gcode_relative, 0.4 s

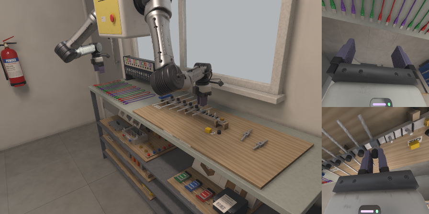R 226 -323 911, 0 0 -100, -28 -96 0, 17. L 39 569 991, 0 0 -100, 0 -100 0, 94. Base. Camera -567 -1048 1337, 54 75 -38, 79 -61 -6

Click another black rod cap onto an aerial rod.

T1 G91 G1 X-0.1 Y-1.0 Z-8.0 A0.0 B0.0 C0.0 S0.0
